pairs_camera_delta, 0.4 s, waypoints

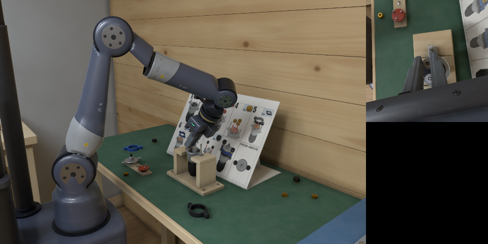R 25 69 1045, -41 68 61, 68 -21 70, 13. Base. Camera 492, -1 -96 -28

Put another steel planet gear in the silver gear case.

position x=-1 y=+8 z=+2 rotation rx=+0.0 ry=-0.1 rz=-0.1 grip=-13 | base forward=+0 left=+0 turn_left=+0.0
